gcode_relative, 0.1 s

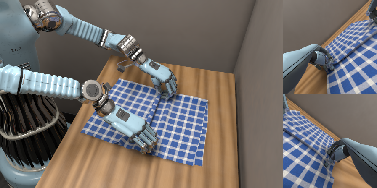R 624 287 18, 0 0 -100, 80 60 0, 38, tips 16 66 129, 25 121 128, 6 121 127, -11 120 123, -28 122 107. L 472 494 16, 0 0 -100, -82 -58 0, 0, tips 17 -75 126, 24 -92 127, 6 -92 126, -11 -90 123, -28 -93 106. Camera 1103 -14 752, -62 40 -67, 52 85 2

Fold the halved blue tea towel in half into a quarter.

T1 G91 G1 X0.9 Y0.4 Z0.0 A0.0 B0.0 C0.0 S67.5
T1 M100 (thumb) -0.2 -4.0 -0.5
T1 M100 (index) 0.1 2.6 -0.3
T1 M100 (middle) 0.0 2.4 0.6
T1 M100 (ring) 0.0 1.2 -0.3
T2 G91 G1 X0.0 Y0.0 Z0.0 A0.0 B0.0 C0.0 S0.0
